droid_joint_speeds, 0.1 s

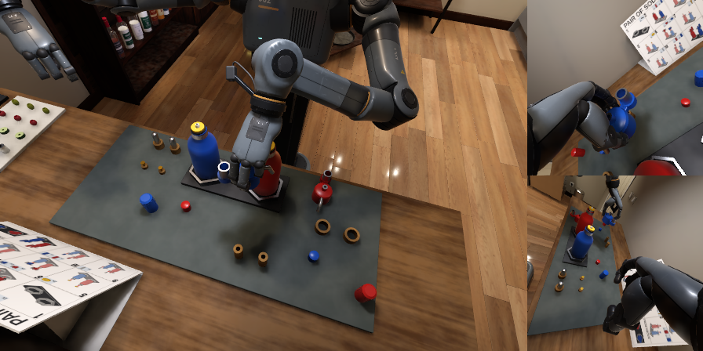R joints 31 75 6 90 105 -99 -40, 531 -431 307, 1 -1 -100, 51 86 0, 26, tips 17 17 108, 27 76 109, 6 44 75, -13 41 66. L joints 59 35 -42 108 39 -98 60, 610 41 243, 0 -1 -100, -100 5 0, 45, tips 16 -14 123, 26 -76 124, 6 -75 124, -13 -42 57. Torso joints 720. Base. Camera 910 147 704, -54 -13 -83, -28 96 4

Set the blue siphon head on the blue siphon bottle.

[-0.01, 0.00, 0.00, 0.01, 0.00, 0.00, 0.00, 0.73, 0.000, 0.000, 0.000, 0.000, 0.000, 0.000, 0.000, 0.000, 0.000, 0.000, 0.000, 0.000, 0.71, -0.30, -0.20, -0.20, 0.21, -0.81, 1.03, 0.69, 0.000, 0.000, 0.000, 0.000, 0.000, 0.000, 0.000, 0.000, 0.000, 0.000, 0.000, 0.000, 0.002, 0.000, 0.000, 0.00]
